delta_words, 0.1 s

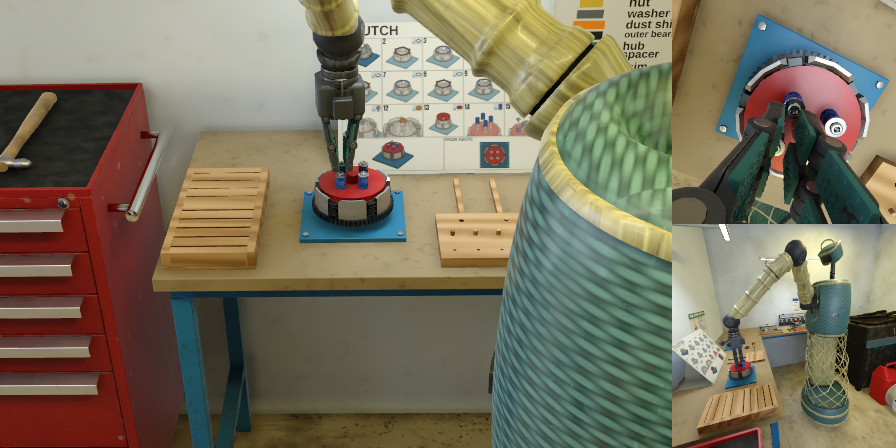R -11 765 1457, -1 100 -1, 99 1 12, 12. Base. Camera 895, -1 53 85, 100 3 0

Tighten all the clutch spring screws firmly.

R right 1 near 7 ccw 9 B500500500
